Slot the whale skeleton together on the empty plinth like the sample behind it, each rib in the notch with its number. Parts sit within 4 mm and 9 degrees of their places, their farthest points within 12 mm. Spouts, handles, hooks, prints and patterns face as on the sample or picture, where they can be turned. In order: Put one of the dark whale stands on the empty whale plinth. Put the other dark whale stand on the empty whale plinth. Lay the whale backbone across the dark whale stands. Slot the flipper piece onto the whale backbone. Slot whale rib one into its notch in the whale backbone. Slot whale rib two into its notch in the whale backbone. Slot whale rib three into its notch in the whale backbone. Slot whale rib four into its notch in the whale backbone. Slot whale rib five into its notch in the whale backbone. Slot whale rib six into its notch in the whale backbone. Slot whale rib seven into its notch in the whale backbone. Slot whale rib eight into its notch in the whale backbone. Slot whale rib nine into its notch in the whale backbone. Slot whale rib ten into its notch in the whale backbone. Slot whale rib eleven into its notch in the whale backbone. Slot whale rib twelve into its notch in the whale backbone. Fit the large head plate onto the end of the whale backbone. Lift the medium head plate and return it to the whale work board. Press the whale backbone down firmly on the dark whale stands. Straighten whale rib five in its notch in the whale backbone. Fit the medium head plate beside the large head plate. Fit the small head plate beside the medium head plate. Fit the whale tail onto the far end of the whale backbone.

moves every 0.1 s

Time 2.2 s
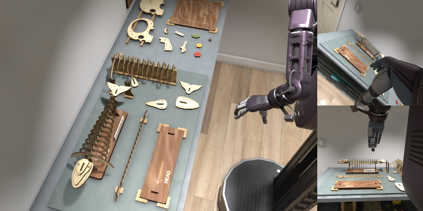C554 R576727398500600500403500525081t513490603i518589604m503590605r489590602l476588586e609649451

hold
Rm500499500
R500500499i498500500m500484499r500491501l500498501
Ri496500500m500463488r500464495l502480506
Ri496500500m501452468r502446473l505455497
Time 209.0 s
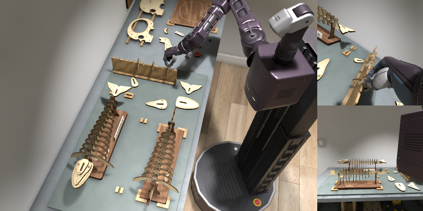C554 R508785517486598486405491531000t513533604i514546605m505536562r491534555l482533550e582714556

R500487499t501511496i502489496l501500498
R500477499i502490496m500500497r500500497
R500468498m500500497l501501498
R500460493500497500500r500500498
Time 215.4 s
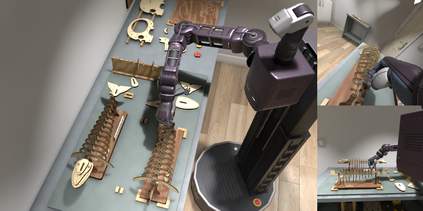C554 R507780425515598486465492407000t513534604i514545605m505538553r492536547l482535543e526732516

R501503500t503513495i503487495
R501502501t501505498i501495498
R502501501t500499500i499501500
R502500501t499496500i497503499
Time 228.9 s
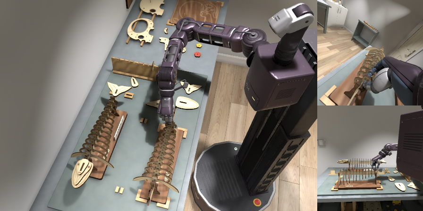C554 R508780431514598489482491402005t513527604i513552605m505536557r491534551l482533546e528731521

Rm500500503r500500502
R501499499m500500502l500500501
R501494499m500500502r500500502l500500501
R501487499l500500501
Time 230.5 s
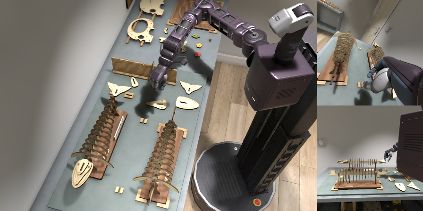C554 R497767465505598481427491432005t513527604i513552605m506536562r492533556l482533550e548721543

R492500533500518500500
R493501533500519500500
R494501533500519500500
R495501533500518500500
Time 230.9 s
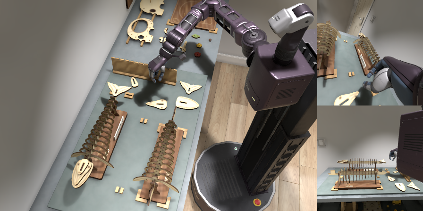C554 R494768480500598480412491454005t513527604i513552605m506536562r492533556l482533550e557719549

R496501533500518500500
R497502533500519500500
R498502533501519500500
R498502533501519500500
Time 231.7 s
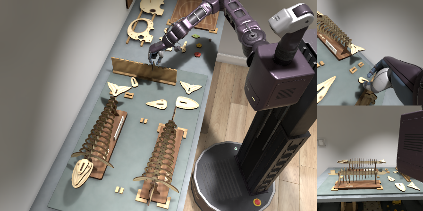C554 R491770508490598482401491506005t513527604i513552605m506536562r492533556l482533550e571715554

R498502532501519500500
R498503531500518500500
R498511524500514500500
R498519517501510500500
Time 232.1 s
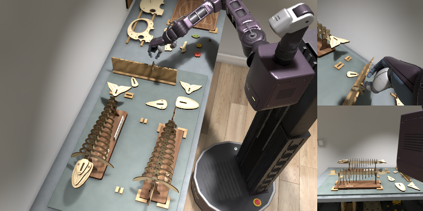C554 R490773521486598485405491528005t513527604i513552605m506536562r492533556l482533550e574714555

R499524508501505500500
R500525502500502500500
R500521499
R501516498
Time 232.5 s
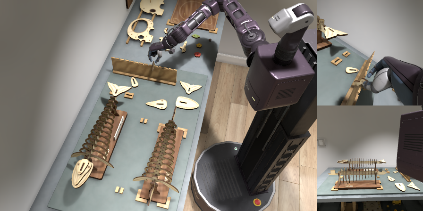C554 R490783522486598486406491532005t513527604i513552605m506536562r492533556l482533550e572716554

R501508498
hold
R500500499
hold
R500500499t499505500i500496500
R499502500
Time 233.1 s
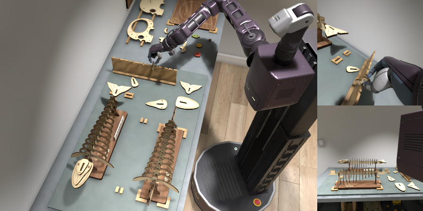C554 R490784522486598486406491531004t513528604i513551605m506536562r492533556l482533550e571717554

R499504500i500496500
R499503499t500505500i500496500
Rt500504500i500496500
Rt500505500i500496500
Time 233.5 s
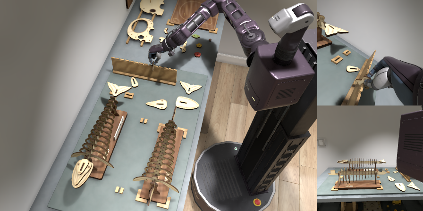C554 R489785522486598486405491531000t512533605i513547606m506536562r492533556l482533550e570717554

Rt500502499i500497499
Rt501507497i501493497m500500499r500500498l500500499
R500499500t502511495i502489495m500500497l501500498
R500494500r500500497
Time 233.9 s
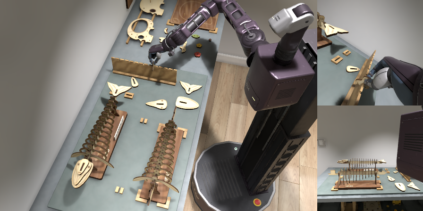C554 R489785522486598486405491531000t512534604i514546605m506536561r492533554l482533549e570717554

R500486499t502511496m500500497l501500498
R501477498m500500497r500500498l501500498
R501469497500499500500r500500498l500500498
R501465489500494500500
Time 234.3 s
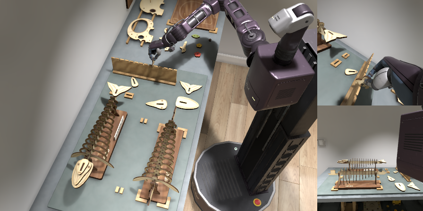C554 R489779522486598486405491531000t512534604i514546605m506536558r492533552l483533547e573715555

R502466480500489500500m500500497r500500498l500500498
R502478471500485500500
R503491465500482500500r500500498l500501498
R503499463500480500500m500501498r500501498
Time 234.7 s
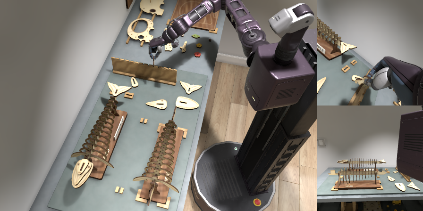C554 R490767511489598484401491512000t512534604i514546605m506536555r492533550l482533545e573714555

R503500463500480500500
R503500463500480500500
R504500463500480500500
R504500462500480500500m500500499r500501499l500501499
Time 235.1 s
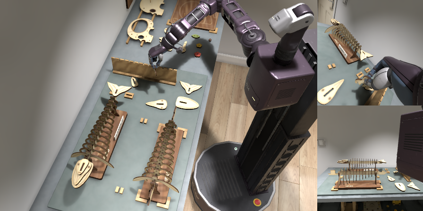C554 R492767496494598481402491483000t512534604i514546605m506538553r492534549l482534544e567717553

R504500463500481500500
R504500463500481500500e480503493
R506500463500480500500
R508499462500480500500r499501499
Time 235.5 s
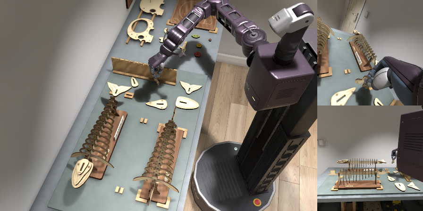C554 R493767481499598481411491456000t512534604i514546605m506538553r492535548l482535543e559719550

R511500462500480499500
R514500462500480500500
R517500462500481500500
R520500461500481500500
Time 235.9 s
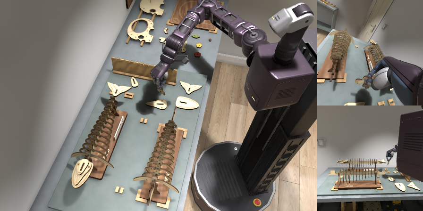C554 R499767465505598482427491432000t512534604i514546605m506538553r491536547l482535543e550721545

R521499461500481500500e479503485
R523500461500480500500e479501485
R523501460500480500500
R518504459500483500500
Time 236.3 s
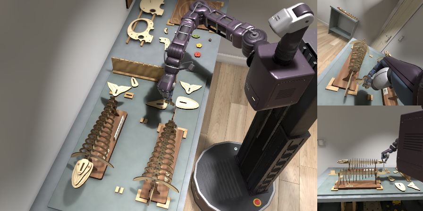C554 R508768449510598484449491414000t512534604i514546605m506538553r491536547l482535543e541723538

R511507461500487500500
R504508470500492500500
R499507481
R499504491
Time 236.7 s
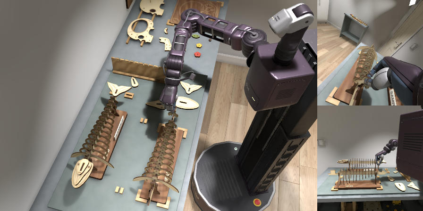C554 R510771437512598486461492408000t512534604i514546605m506538553r491536547l482535543e532726528

hold
R501500499
hold
hold
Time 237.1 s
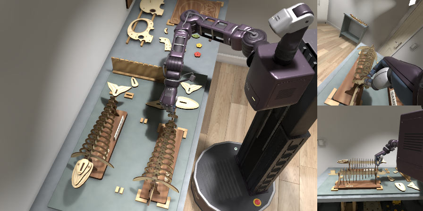C554 R510771436512598486461491409000t512534604i514546605m506538553r491536547l482535543e532726528

R500504500498498500500
R500509501497496500500
R500509501
R500506499
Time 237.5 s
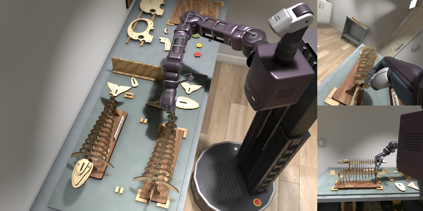C554 R510774437513598483464489407000t512534604i514546605m506538553r491536547l482535543e533728528

R501504498
R501505499
R501506500
R501507500
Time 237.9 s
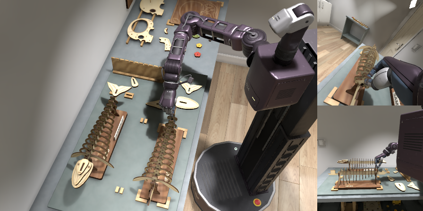C554 R510776437512598483464489408000t512534604i514546605m506538553r491536547l482535543e533729528

hold
R501503499
hold
hold
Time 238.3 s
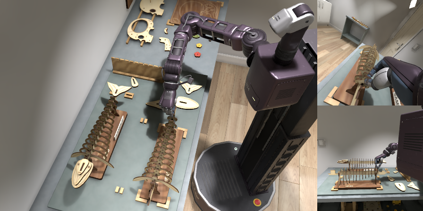C554 R510777437512598483464489408000t512534604i514546605m506538553r491536547l482535543e533729528

R501504499502499500500t503516494i503485494
R501505498503499500500t503518492i503483492
R501506498t503518492
R501506499501499500500i503482492
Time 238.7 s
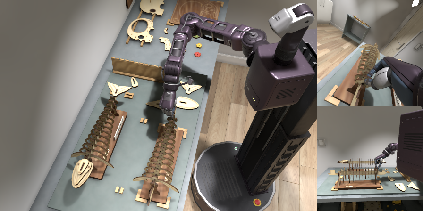C554 R510778436512598485465491407000t513535604i515546605m506538553r491536547l482535543e532730527

R501507500
R501507500
R501506499
R501507499
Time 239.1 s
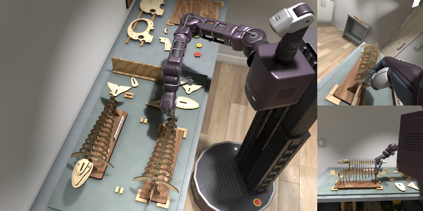C554 R510779437512598485465490407000t512536603i515546605m506537552r491536547l482535543e532730527

R501509499
R500507498
Rt506516493
hold
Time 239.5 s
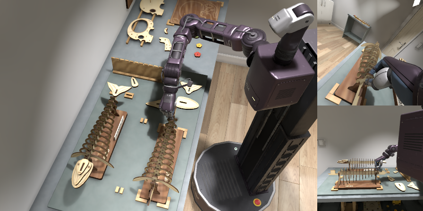C554 R510781436513598486465491407000t511536603i515546605m506537552r491536547l482535543e532731527

R501501499
hold
Rt505512495i501486493
R502501500t502504499i500495498
R502500501t500499500i501501500
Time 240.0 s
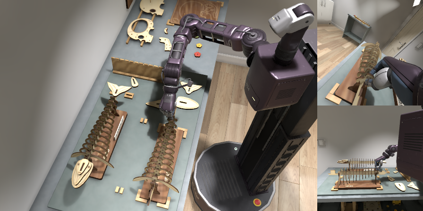C554 R510782437513598486465491407000t511535604i514547605m506537552r491536547l482535543e532731527

Rt500497500i500503500
R501498500t500495500i500504500
R501490499500498500500i500503500
R500483498500496500500
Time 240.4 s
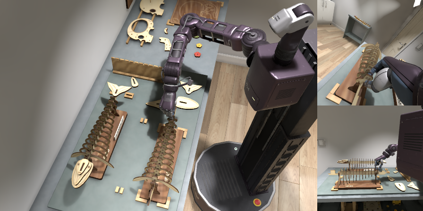C554 R510779437513598486467491406001t511531604i514551605m506537552r491536547l482535543e533731527

R500486498t501498500m500499502r500500501l500500501
Rt501498501i499500500m500500505r501497503l501498502
Rt502498501m500500505r500499505l500498504
R501500499t501498501i499500500m500500505r500499503l500499503
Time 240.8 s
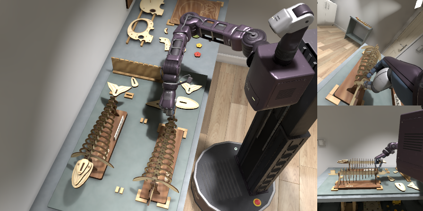C554 R510777437513598486469491405004t512528604i513551606m506537557r492534551l482533546e532729527

Rm500498504r500500502l500500502
Rm500499503r500500502l501500501
Rm500500503l501500501
R501501499l500500501
Rr500500502l500500501
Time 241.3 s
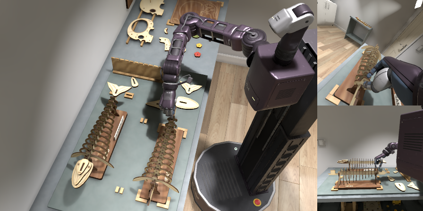C554 R510777436513598486469491406004t512527605i513551606m506536561r492534553l482533547e532729527

Rl500500501
Rr500500502l500500501
Rl500500501
Rt500506500i500494500r500500501l500500502
R501500498
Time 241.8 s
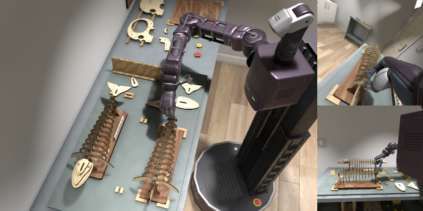C554 R510777436513598486469491406001t512530605i513549606m506536562r492534555l482533550e532729527

Rt501506500i501494500l501500501
Rt501506500
Rt501504498i501494498
Rt501508496i502490496m500500498r500500498l500500498
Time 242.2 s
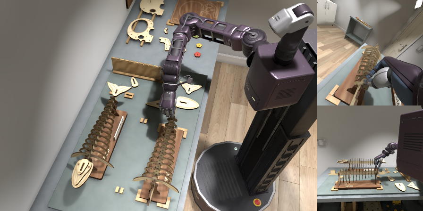C554 R510777436513598486469491406000t513533605i514546606m506536562r492534555l482533550e532729527

Rt501511495i502487495m500500497
Rr500500497l501500498
R501499499m500500497l501500498
Rm500500497r500500498
Rr500500498l500500498
